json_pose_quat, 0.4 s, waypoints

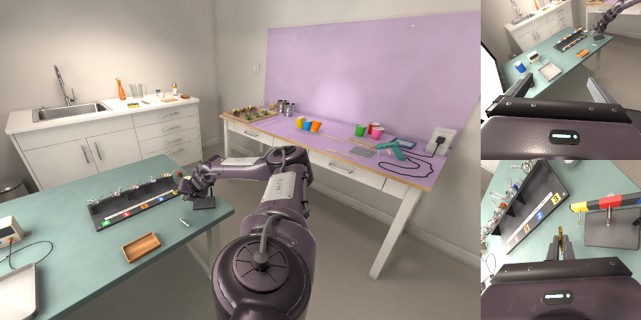R 432 -745 73, 59 -30 -75, -79 -40 -47, 7. L 470 65 380, 34 -86 -39, -92 -22 -32, 110. Camera 71 -92 632, 16 -87 -47, -98 -18 0
{"right": {"position": [0.432, -0.745, 0.073], "rotation": [0.055, -0.760, 0.544, -0.351], "gripper": 0.007}, "left": {"position": [0.470, 0.065, 0.380], "rotation": [0.225, 0.597, -0.583, 0.503], "gripper": 0.110}}

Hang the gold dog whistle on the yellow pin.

{"right": {"position": [0.414, -0.746, 0.083], "rotation": [0.135, -0.607, 0.721, -0.307], "gripper": 0.000}, "left": {"rotation": [0.225, 0.597, -0.583, 0.504]}}
